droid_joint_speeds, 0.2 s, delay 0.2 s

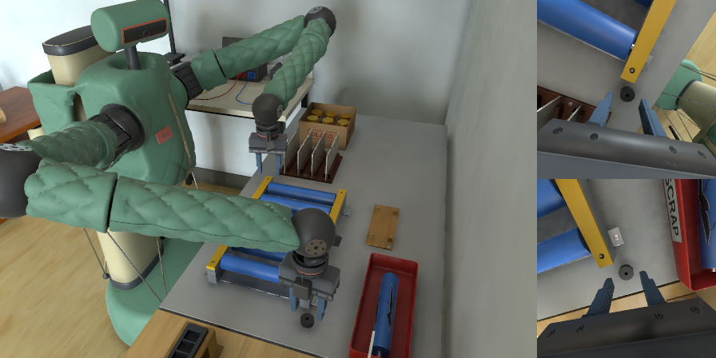R joints -42 122 32 99 -68 72 -57, 754 -513 53, 0 0 -100, 99 -13 0, 45. L joints 113 27 -104 130 -76 75 18, 506 -32 54, 0 0 -100, -98 -17 0, 45. Torso joints 449. Base. Camera 880 -1078 760, -28 78 -55, 95 32 -3

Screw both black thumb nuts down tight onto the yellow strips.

[-0.02, -0.02, -0.02, 0.03, -0.04, -0.07, 0.01, 0.95, -0.04, 0.00, -0.03, 0.03, -0.11, -0.04, 0.05, 0.95, 0.000, 0.000, 0.000, 0.00]
